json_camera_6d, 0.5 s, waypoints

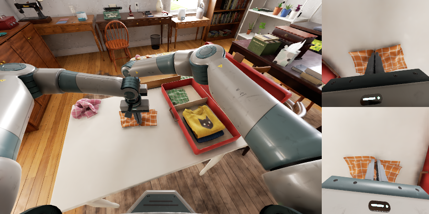R -137 13 742, 1 72 70, 100 -4 3, 9. L -122 79 681, -1 59 81, -100 4 -4, 3. Base. Head 0 48. Camera 585, 0 -67 -75
{"right": {"position": [-0.137, 0.013, 0.742], "rotation": [-0.051, -0.696, 0.717, 0.999, -0.041, 0.031], "gripper": 0.009}, "left": {"position": [-0.122, 0.079, 0.681], "rotation": [0.056, 0.805, -0.590, -0.998, 0.040, -0.040], "gripper": 0.003}, "base": [0.000, 0.000, 0.000], "head": [-0.001, 0.838]}

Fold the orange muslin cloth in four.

{"right": {"position": [-0.134, -0.025, 0.699], "rotation": [-0.054, -0.697, 0.715, 0.999, -0.043, 0.033], "gripper": 0.005}, "left": {"position": [-0.125, 0.042, 0.637], "rotation": [0.053, 0.807, -0.588, -0.999, 0.040, -0.035], "gripper": 0.000}, "base": [0.000, 0.000, 0.000], "head": [-0.001, 0.838]}
